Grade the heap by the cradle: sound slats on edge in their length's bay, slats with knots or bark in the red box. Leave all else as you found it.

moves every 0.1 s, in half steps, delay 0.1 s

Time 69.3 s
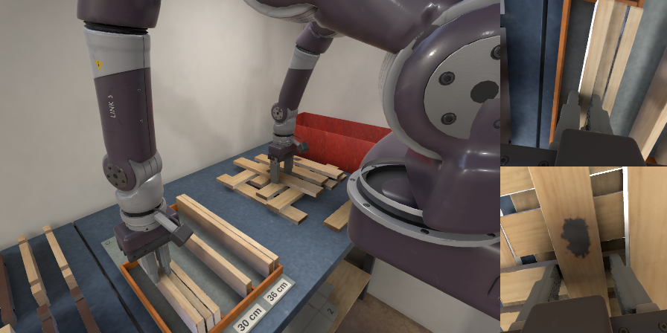C526 R524611437501600500568499573061e548491415 L454604333500600501571500571013e472479325

hold
hold
L503498499501500498500
hold
hold
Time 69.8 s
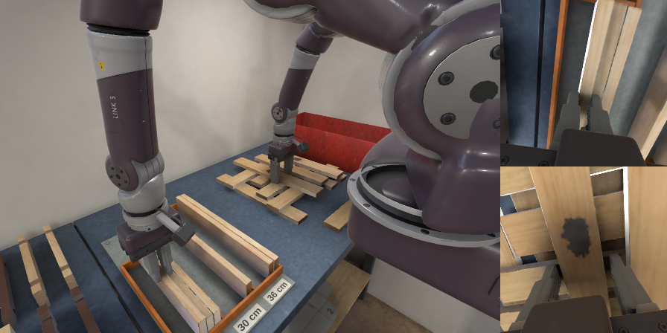C526 R524611437500600500568499573061e548491415 L454605333500600501571499571013e472480325

R503498499499500502460 L503498499499500502515
R503498499499500502460
R503498499500500500460 L503498499500500500500
R503498499500500500490
R501496498500500500490
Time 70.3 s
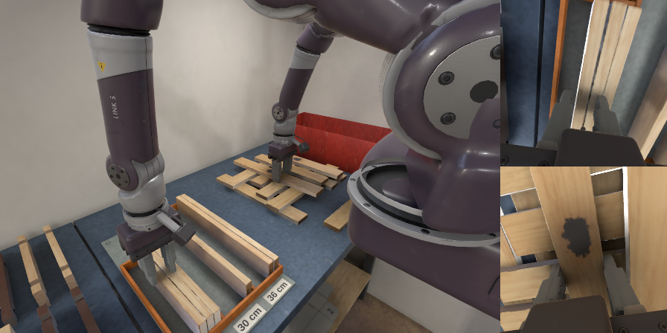C526 R524611437500600500568500574046e548491415 L455605333500600501570500571028e472480325

R500486500500500500490 L503490499
R502472501 L503480499
R508448503 L503464499
R517430507 L503454499
R538424522 L503458499
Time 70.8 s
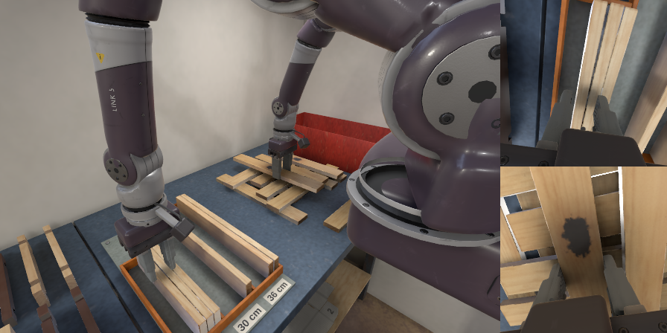C526 R524606437500600500568500574046e549487415 L455601333500600501570499571028e473476324

R559428541500502500500 L503470499
R580434557 L503484499
R595438567
R603442570501502498500
R604444571
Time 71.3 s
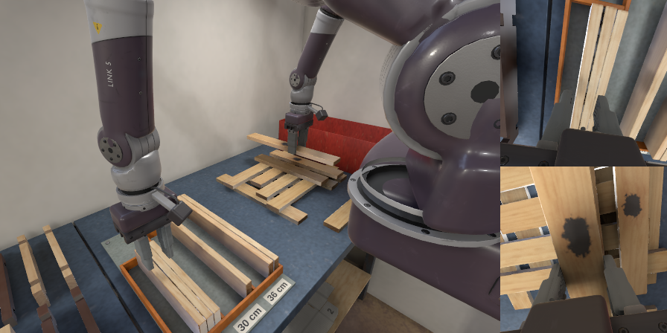C526 R539588448499600500568501573046e563471419 L455595333500600501570499571028e476471323

R606450572501502498500 L501498498
R608458573
R609470574501502498500
R612480578
R613490579501502498500
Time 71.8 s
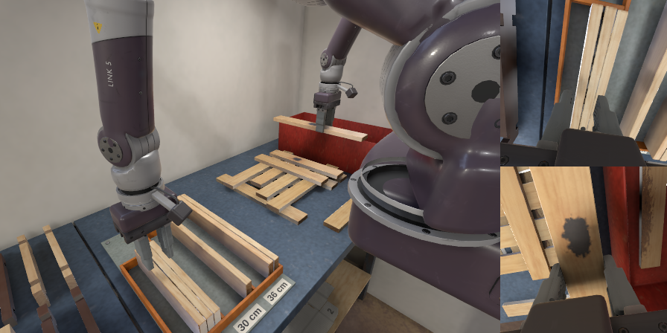C526 R566577467499600500569501572046e582465425 L455595333500600501570499571028e476471323

R611498575501502498500
R598514566
R579536554503502499500
R552572534
R527600518
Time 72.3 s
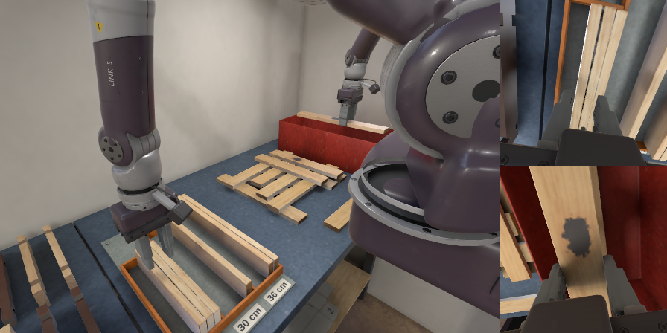C526 R591579485499600499571501571046e597474434 L455595334500600501570500571028e476471323

R510616507501500498500
R503616502
R501598498
R501572496
R501544496
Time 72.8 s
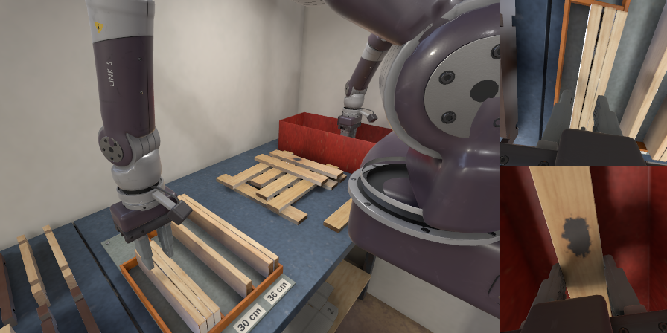C526 R594606487500600499571501571046e598496442 L455595334500600501570500571028e476471323

R499524497
R499508497
R499502497
hold
hold
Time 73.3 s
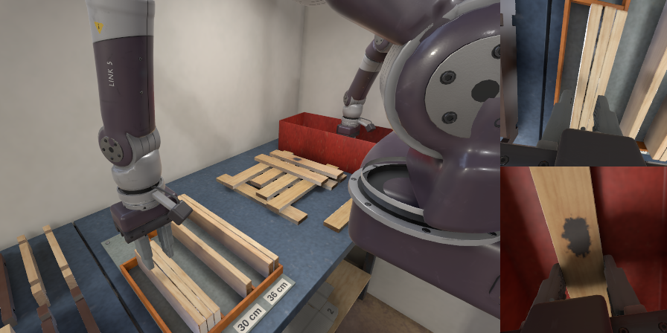C526 R594613487500600500571500571046e598501443 L455595334500600501570500571028e476471323

R501496498
hold
hold
R499494497
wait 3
R501498498500500500517
hold
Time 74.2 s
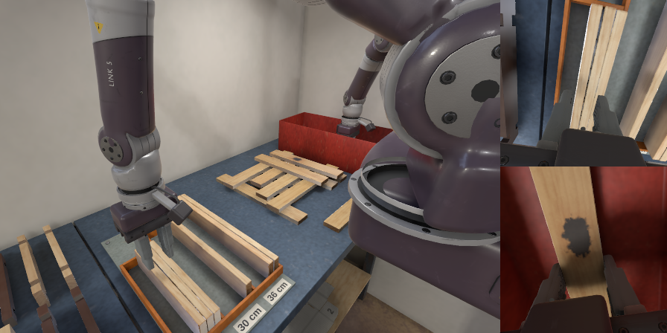C526 R594613487500600500571500571046e598501443 L455595334500600501570500571028e476471323

hold
hold
R499490497
R499476497
R501450498
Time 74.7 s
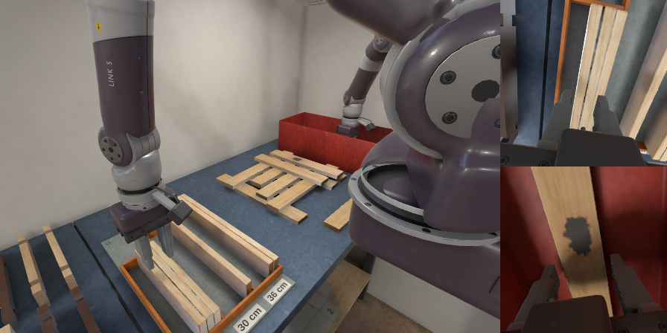C526 R594612487500600500571500571063e598501443 L455595334500600501570500571028e476471323

R502418497
R501390496
R497374493
R484382485500500500500
R462406470
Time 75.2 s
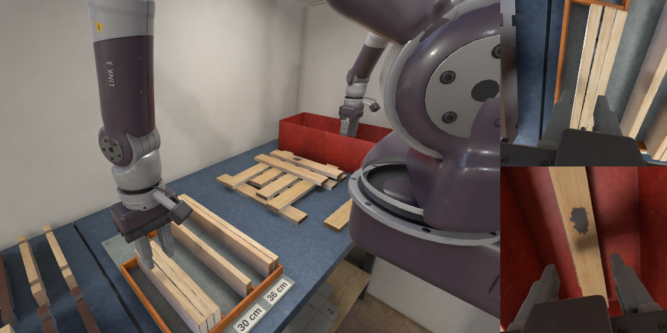C526 R594591487500600501571500571063e598483438 L455595334500600501570500571028e476471323

R434440452
R409470435e444454468
R392490424e434466469
R387498421e432476469 Le497500501
R390512420
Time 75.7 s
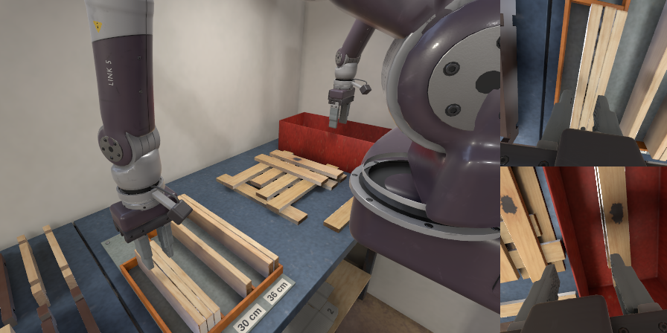C526 R576577475500600501571499571063e588467429 L455595334500600501570500571028e475471324

R395524426499498502500
R401544428
R405564430
R414574439
R429576451
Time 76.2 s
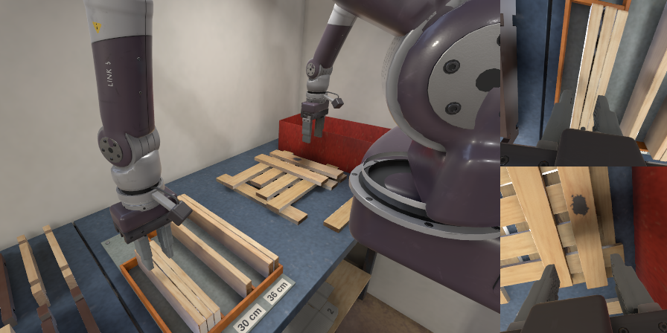C526 R549585456501600501570499571063e569470422 L455595333500600501570500571028e475471324

R452566464
R475548479
R491528492
hold
R503502499
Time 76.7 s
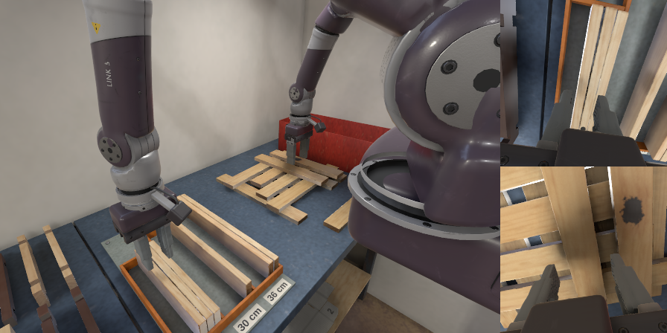C526 R538600449501600500570499571063e559481422 L455595333500600501570499571028e475471324

hold
hold
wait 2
R503500499
hold
hold
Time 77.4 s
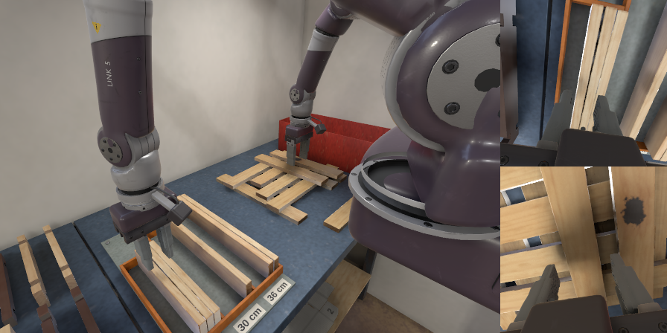C526 R538601449500600500570500571063e559482422 L455595333500600501570499571028e475471324

hold
R500502500
R500506500
R498514499
R497524501
R500534500
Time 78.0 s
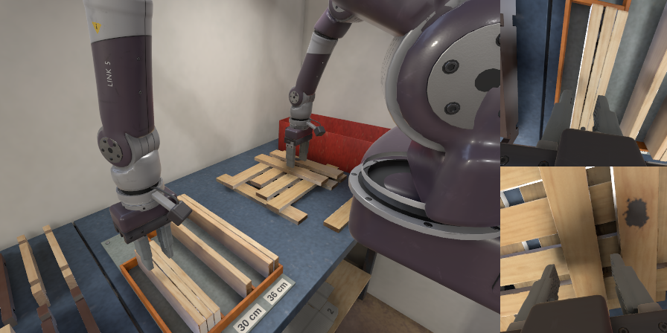C526 R538603449500600500570500571063e559483422 L455595333500600501570499571028e475471324

R503538499
R503530499
R501520498
R501510498
hold
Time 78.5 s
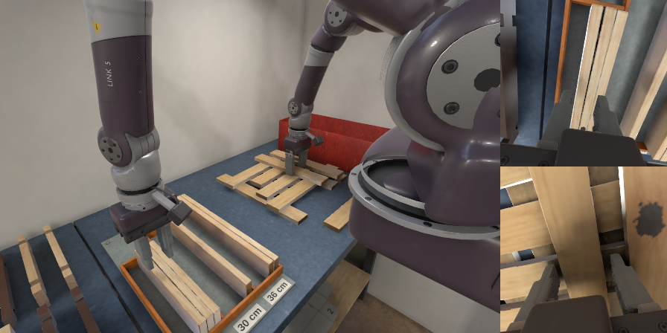C526 R538611449500600500570500571063e558491424 L455595333500600501570499571028e475471324

hold
hold
R502498501500500500460
R502498501500500500460
R501498498500500500460
R501498498500500500490
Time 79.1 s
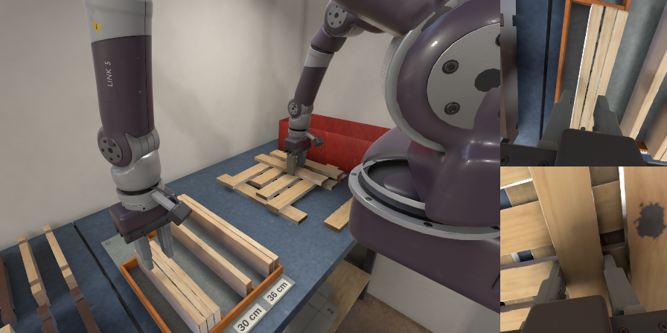C526 R538611449500600500570500571046e557491424 L455595333500600501570499571028e475471324

R501490498500500500490 L506496502501500498500
R503476499500500500490 L514492507504500498500
R502454494499500502500 L535484520510500492500
R501434484497500505500 L559474534515500484500
R499430458492500509500 L579464547521500478500
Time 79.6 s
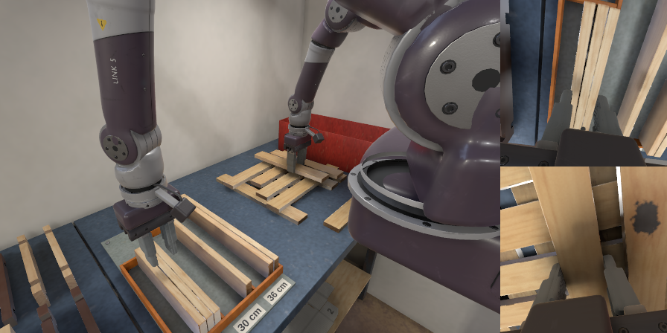C526 R538607449500600500570500571046e558487423 L458594335503600504570496571028e477470324

R495446420483500515500 L594458554526500474500
R491464386476498522500 L601456561529500474500
R490474366472498527500e509468472 L601454561530502472500
R488476358469500530500e509474472 L601452561529502471500
R488476358469500530500e510486466 L601452561529500471500e518492505
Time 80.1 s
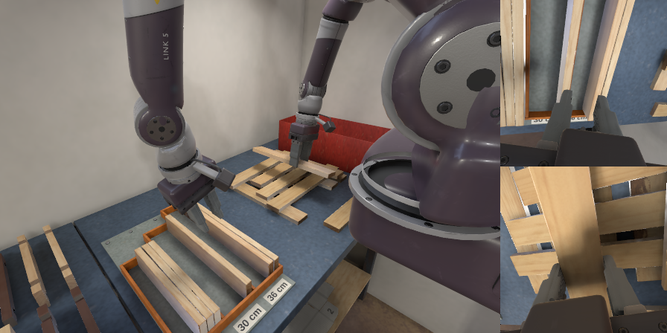C526 R536594427485598486568521570046e561473416 L481584349523594524566466567028e485463325

R489476356469500530500e506496480 L603452562529500471500e525488514
R489476356469500530500 L601450561529500471500
R489476356470500531500 L596460558528500473500
R489474359470500531500 L585478553524500478500
R492476377472500527500 L571500549517500485500
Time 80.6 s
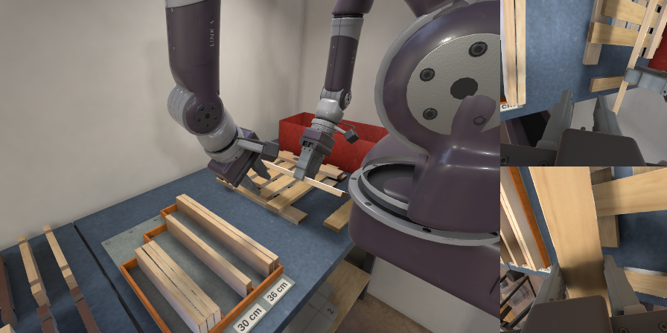C526 R532588391462584462559554560046e561471407 L506572365544578545555438556028e493460329

R494482410480500520500 L555522543508500491500
R498490448487498513500 L542534537503500495500
R499494476 L534538532
L525530524
R502498497 L517518514
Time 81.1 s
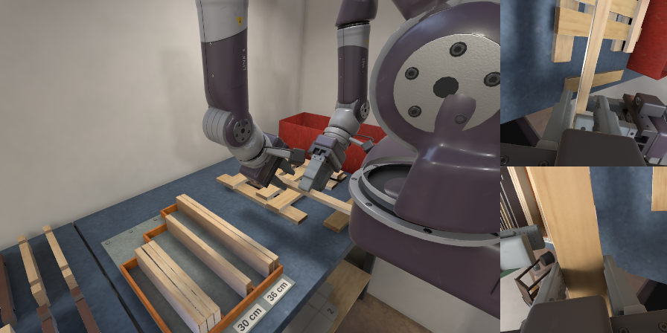C526 R531585371451571450550570551046e559474401 L519578376550571550550430551028e496468339

L509508504
L506504499
hold
hold
hold
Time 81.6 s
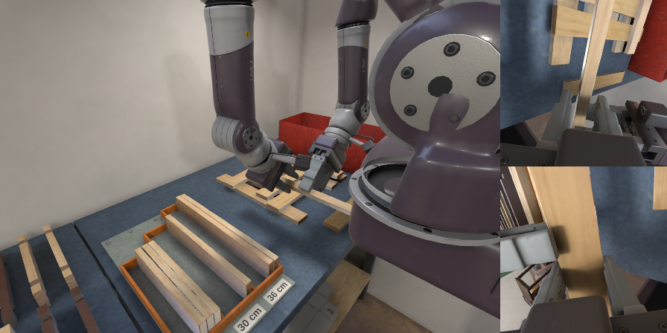C526 R531585371450571450550571551046e559475401 L521581377550571550550430551028e497471342

L501498498500500500472
hold
hold
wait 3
R503498499500500500517
hold
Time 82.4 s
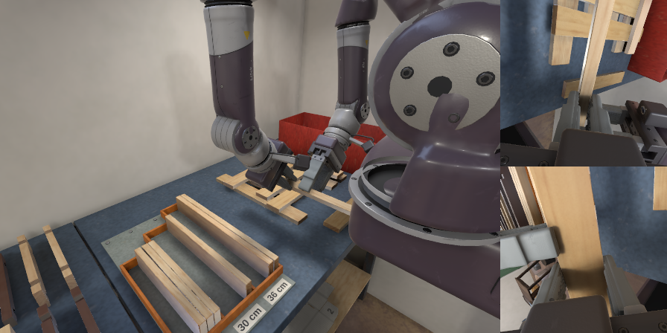C526 R531585371450571450550571551046e559475401 L521581377550571550550430551013e497471342

hold
hold
R504494501
R510486507
R521478526503500499500 L499496497
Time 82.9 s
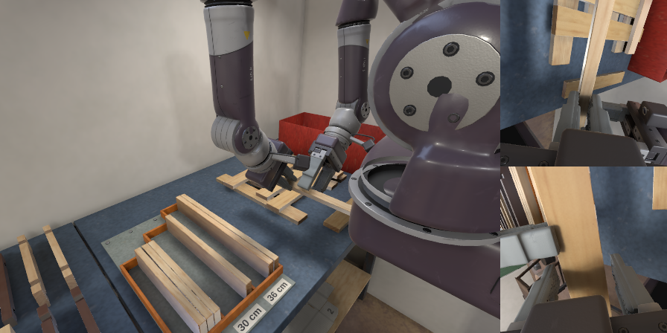C526 R531584371451571450550571551063e559474402 L521581377550571550550430551013e497471342

R532472550506500494500 L493494493499500502500
R537482579510500488500 L472492484496500507500
R534502606517500482500 L445496471486500515500
R533518625523500477500 L415502458477500523500
R530526632526500474500 L390512452468500531500
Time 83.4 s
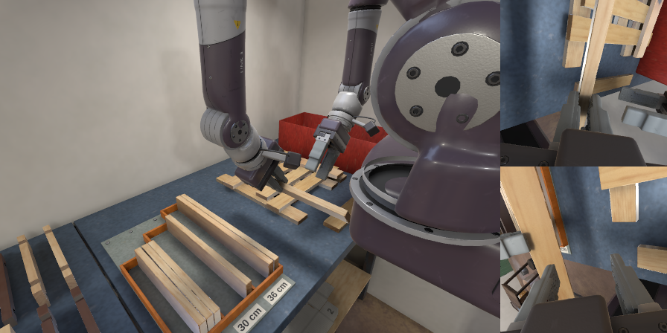C526 R539581390457579456555561556063e568467408 L513580373545577545554436555013e495468339

R532530638530500472500 L375520447463500538500
R532530638530500472500 L369522445462500540500
R530528637528502473500 L373520445462498540500
R531526635528502473500 L376520448462498540500
R531526635529500474500 L389522454467500536500
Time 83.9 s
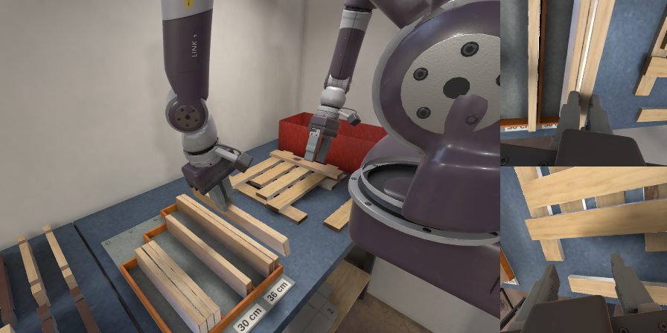C526 R547589425477594476566533567063e572468419 L481585360517597517568476569013e490463335

R531526635529500474500 L413528465474500528500
R529528627528500475500 L442530476482498520500
R525534607524500478500 L470526487491498511500
R518536574517500485500 L489516495497500505500
R511532538510500492500 L499508497
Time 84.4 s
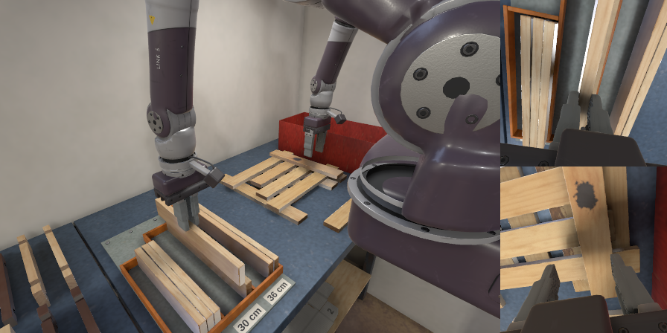C526 R554597456498600497570504572063e571476427 L465592354500600501570499571013e485469338

R505520515507500497500
hold
hold
R499500497
R501500498
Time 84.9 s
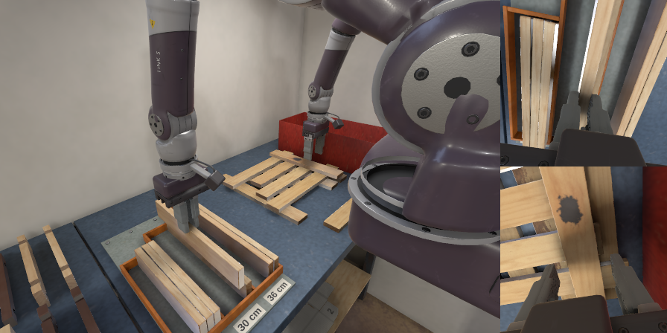C526 R554600459500600500570500572063e571481430 L465593354499600501571500571013e484470338

hold
hold
R499500497 L499498497
R498504499 L498502496
R498514499 L497510498501500498500
R498524499 L497516498
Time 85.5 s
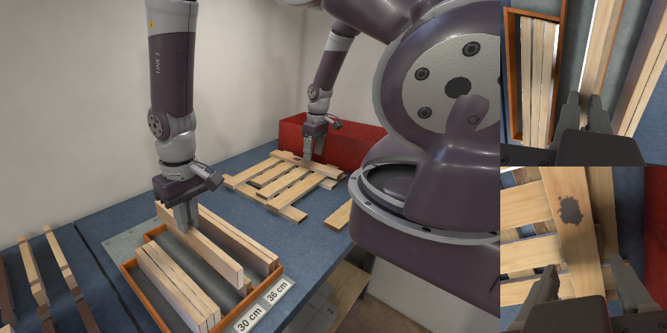C526 R554602459500600500570500572063e570482430 L464594353500600501571500571013e484470338

R498532499 L499528497
R498538499 L502538497
R501532498 L503536499
R501522498 L503528499
R501510498 L503516502
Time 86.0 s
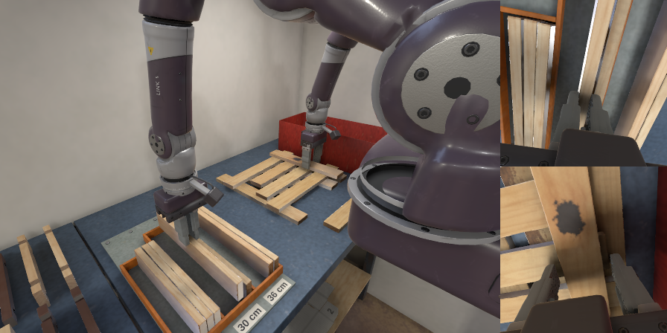C526 R554610460500600500570500572063e569489432 L464602354500600501571499571013e481477340

R501502498 L507506504
L508502505
L509502504
L505502503
L504502501
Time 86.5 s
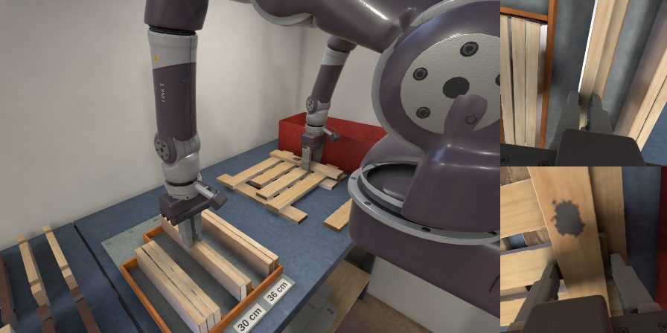C526 R554611459500600500570500572063e569491432 L465604355500600501570499571013e481479341

hold
hold
hold
R501498498500500500460 L501498498500500500515
R501498498500500500460
R501498498500500500460
